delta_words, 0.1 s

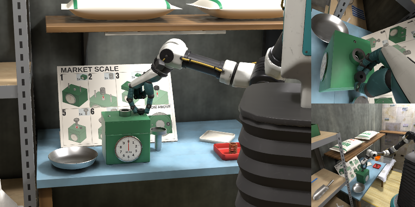R -43 452 1637, 0 100 0, -96 0 26, 21, tips 15 27 126, 24 64 126, 6 63 126, -10 40 66, -21 39 59. Base. Camera 620, 0 26 97, 100 -1 0

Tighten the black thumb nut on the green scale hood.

R down 1 cw 3 close 16t502519494i499493497m500492496r500500497l500500498 B500500500
